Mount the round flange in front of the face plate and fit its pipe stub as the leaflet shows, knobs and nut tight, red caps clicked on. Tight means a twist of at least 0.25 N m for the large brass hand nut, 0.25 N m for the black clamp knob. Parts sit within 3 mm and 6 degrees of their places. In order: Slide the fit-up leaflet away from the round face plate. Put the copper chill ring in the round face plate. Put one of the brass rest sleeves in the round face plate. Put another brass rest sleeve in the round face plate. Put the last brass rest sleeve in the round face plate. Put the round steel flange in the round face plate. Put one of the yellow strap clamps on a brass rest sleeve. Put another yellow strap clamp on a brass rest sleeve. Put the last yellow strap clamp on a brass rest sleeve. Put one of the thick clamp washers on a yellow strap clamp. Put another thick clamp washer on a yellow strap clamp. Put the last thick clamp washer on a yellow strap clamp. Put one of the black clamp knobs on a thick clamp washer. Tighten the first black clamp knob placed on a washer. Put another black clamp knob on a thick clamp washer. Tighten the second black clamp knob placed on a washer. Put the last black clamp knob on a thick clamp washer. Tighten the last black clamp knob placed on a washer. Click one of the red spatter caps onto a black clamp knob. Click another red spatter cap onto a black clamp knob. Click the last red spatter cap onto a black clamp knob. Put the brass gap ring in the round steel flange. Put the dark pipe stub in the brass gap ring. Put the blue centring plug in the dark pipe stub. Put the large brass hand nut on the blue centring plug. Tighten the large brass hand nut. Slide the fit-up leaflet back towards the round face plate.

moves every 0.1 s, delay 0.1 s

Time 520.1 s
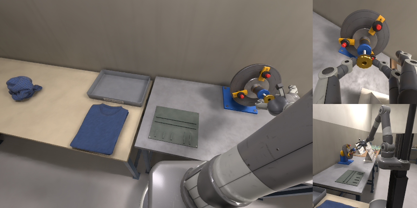C554 R641643358528560575589455503042t500465676i530595676m500531678r470595676e564529273 E500554

hold
hold
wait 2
R499500501
R499500502501499500500
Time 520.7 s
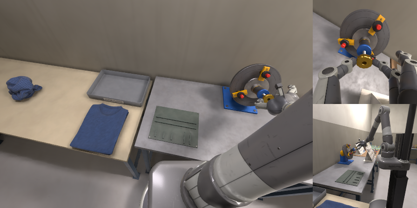C554 R641643359528560575589455503042t500465676i530595676m500531678r470595676e564529274 E500554

R500500503502499499500
R501501504
R500502505
R500502505
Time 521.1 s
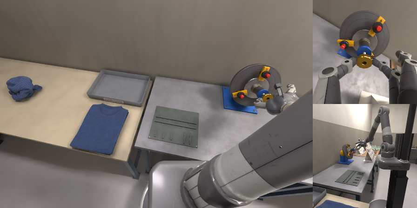C554 R642644360528559576589454503042t500465676i530595676m500531678r470595676e566529275 E500554

R501502504
R501502504
R501502504
R501502505
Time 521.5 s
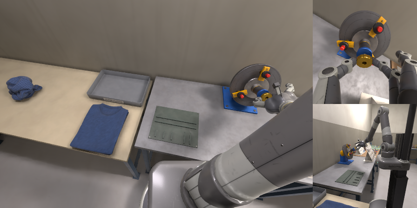C554 R642645362528559576589455503042t500465676i530595676m500530678r470595676e567530276 E500554

R501502505
R502502504
R502502504
R501502504
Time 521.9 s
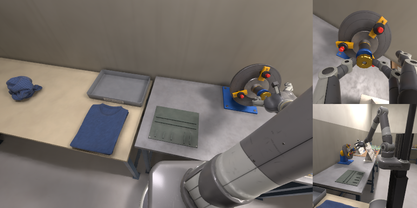C554 R642646365528559576589455503042t500465676i530595676m500530678r470595676e568531277 E500554

R502502504
R500500500
hold
R501500500
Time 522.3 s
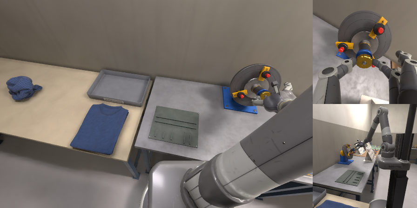C554 R642646365528559576589455503042t500465676i530595676m500530678r470595676e568531277 E500554

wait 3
R501501500t500512497m500483495
R501501500501500501500t500505499m500493498
R502502499505498501500t500499500m500501500
R502503499508495500500t500498500m500502500
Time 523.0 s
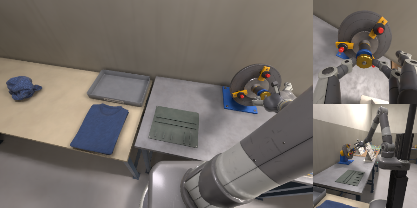C554 R642646365527558577589455502044t500464676i530595676m500531678r470595676e570531278 E500554

R503504499510494500500t500497500m500503500
R503504499511494500500t500496500m500503500
R501503498509496500500m500503500
R500501499506497501500
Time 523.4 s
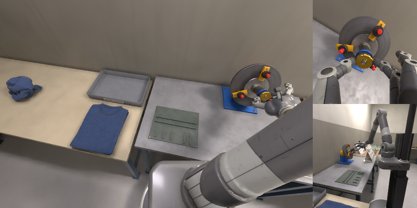C554 R643647365520546587589455503051t500460676i530595676m500534678r470595676e579535279 E500554

Rt500500499i500510495m500503500r500510495
R500500500t500501500i500519489r500519489
R500500500501500500500i500520488r500520488
Ri500518488r500518488
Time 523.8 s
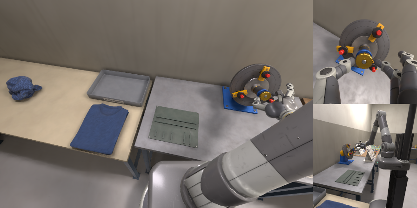C554 R643647364518543589589455503054t500460675i530608669m500537678r470608669e581536279 E500554

Ri500511492
Ri500507494r500507494
Ri500504496r500504496
hold
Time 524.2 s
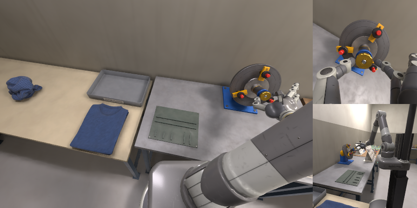C554 R643647364518542589589455503054t500460676i530622659m500538678r470622659e581536279 E500554

R499501500
Ri500501499
hold
hold
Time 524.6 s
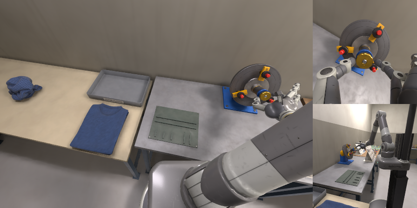C554 R643647364518542589589455503054t500460676i530624657m500538678r470624657e581536279 E500554

Rt500505500m500495500
hold
Rt500501500m500499500
R500499500500501502500t500507499i500498502m500490498r500498502
R500499500502506512500t500513497i500495504m500480494r500495505
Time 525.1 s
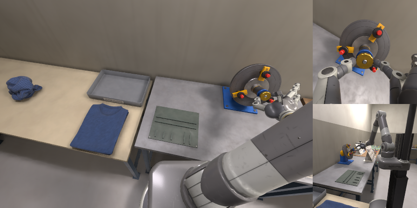C554 R643647364518542589590456502046t500463676i530624657m500533678r470624657e581536279 E500554

R500500500505511523500t500516495i500493506m500476492r500492506
R500500500507516533500t500513496i500492506m500482494r500492506
R501500500509519539500t500512497i500492506m500485496r500492506
R501500500509520542500t500510498i500492506m500487497r500492505
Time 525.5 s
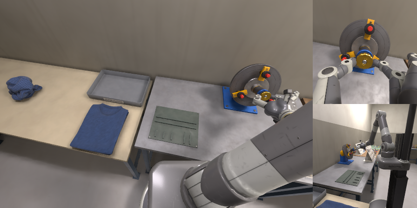C554 R643647365518542589598495482043t500465675i530616663m500530677r470616664e581536279 E500554

R501500500509520542500i500492505r500492505
R501500500509520542500i500492505m500488497r500492505e502500497
R501500500509520542500t500510498i500492505r500492505
R502500500509520542500i500492504m500490498r500492505
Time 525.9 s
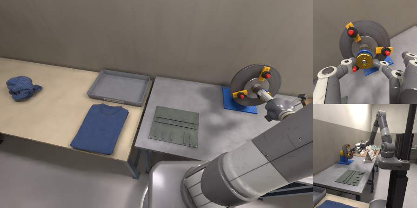C554 R642648365518542589564563457043t500464676i530606670m500530677r470605671e581536279 E500554

R502501500508520542500t500509498i500492504r500491504
R502501500508521542500i500493504r500492504
R502501500509521542500i500495503m500491498
R502501500509520542500i500496502e503501497
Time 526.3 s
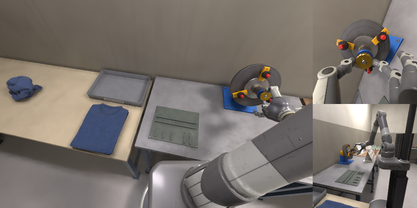C554 R642647365518542589498591458043t500464676i530597675m500531677r470595676e582536279 E500554

R503501500508520542500m500492498
R503501499508520542500t500508498
R502502499508520542500
R502502499508520542500
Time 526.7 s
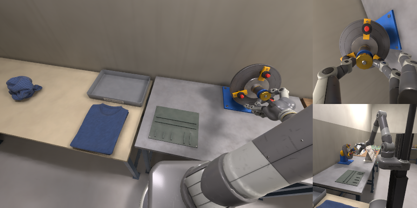C554 R642647365518542589433571480043t500464676i530595676m500531677r470594676e582536278 E500554

R502502499508521542500t500509499m500490498
R501502499509521542500t500509498e502500497
R501501499509520542500t500509498m500488497
R501502500508520542500t500508498m500489497
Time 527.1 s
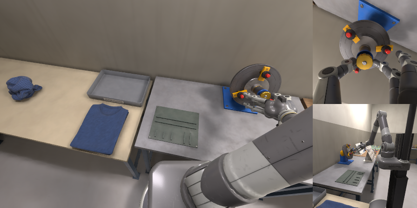C554 R642647365518542589402515513043t500465676i530595676m500532678r470594676e582536277 E500554

R501502500508520542500t500507499m500491498
R500501499509520542500
R501501499509520542500
R501501500508519540500
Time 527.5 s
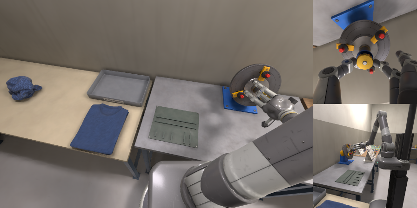C554 R642647365518542589422451539044t500466676i530595676m500533678r470594676e582536277 E500554

R500501500507516535500t500505499m500491498
R500501500504510521500t500504499i500502499m500492499r500502499
Ri500504498m500493499r500504498
Rt500503499i500506498m500493499r500506497
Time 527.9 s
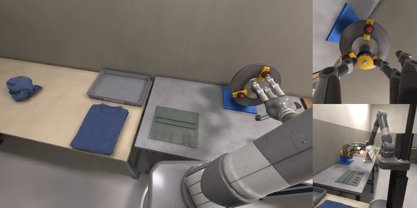C554 R643647365519542589450426545044t500466676i530596675m500533678r470596676e582536277 E500554

Ri500506497r500506497
Rt500502499m500495499
R500501500500500500500t500501500i500498501m500498500r500499501
R500501500499499499500t500499500i500496502m500501500r500496502e502501497
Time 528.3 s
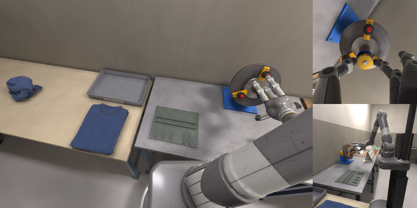C554 R643647365519542589450426545045t500465676i530601673m500533678r470601673e582536277 E500554

R500501500497494488500t500498500m500502500
R500500500495489476500t500496500m500503500
R500500501493484466500
R499500501491481460500m500502500
